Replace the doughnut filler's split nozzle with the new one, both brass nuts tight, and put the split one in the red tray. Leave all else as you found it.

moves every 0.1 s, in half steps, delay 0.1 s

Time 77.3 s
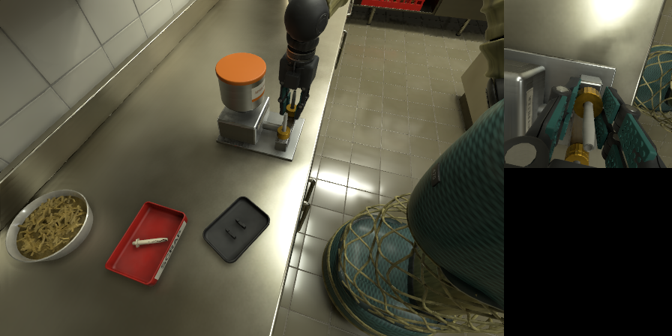C556 R526616378500600500585500447031e612508446

R502500501500610500500
R500500500501578498500
R500500500501534498500
hold
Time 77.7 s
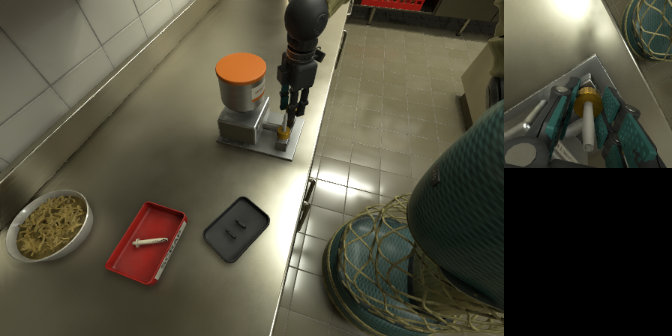C556 R526616379500600499534499406031e614498433

hold
R502500501502458501511
R502500501502416501500e492540552
R502500501500396500500
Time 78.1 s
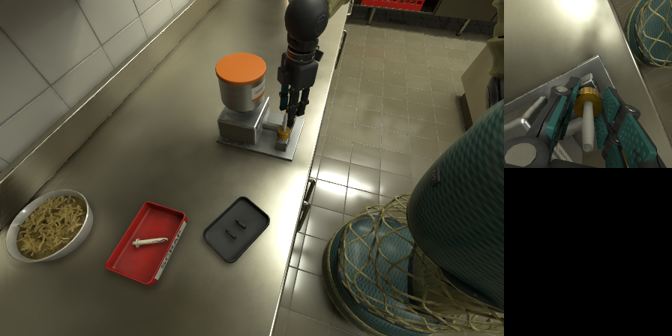C556 R526616379500600500559500419042e614501438

R499500497500390500500e487558561
R499500497501388498500
R500500500501388498500
R500500500500390500500
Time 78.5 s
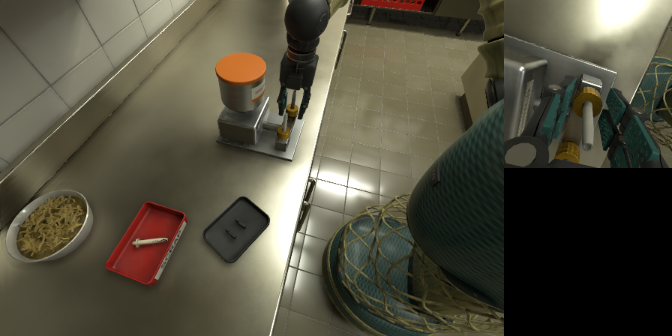C556 R526616378500600500598500479042e612511448

R500500500500390500500e488550540
R501500498500390500500
R499500497500390500500
R500502500500390500500
